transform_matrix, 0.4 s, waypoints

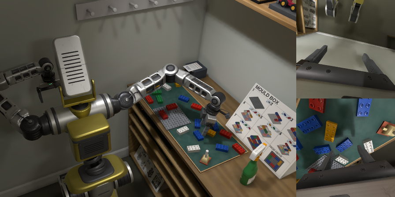R -152 -597 84, 10 17 -98, -86 51 0, 72. L 333 73 175, 0 0 -100, 0 100 0, 110. Base. Camera -1031 236 1216, 68 -38 -63, -46 -89 3
right matrix: -0.500 -0.860 0.101 -0.152 -0.843 0.510 0.172 -0.597 -0.200 0.001 -0.980 0.084; gripper: 0.072
left matrix: -1.000 0.000 -0.001 0.333 0.000 1.000 -0.002 0.073 0.001 -0.002 -1.000 0.175; gripper: 0.110
base: 0.000 0.000 0.000

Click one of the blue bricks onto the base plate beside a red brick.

right matrix: -0.688 -0.726 0.001 -0.268 -0.726 0.688 0.002 -0.647 -0.002 0.001 -1.000 0.060
left matrix: -1.000 0.000 0.000 0.333 0.000 1.000 -0.001 0.073 0.000 -0.001 -1.000 0.175
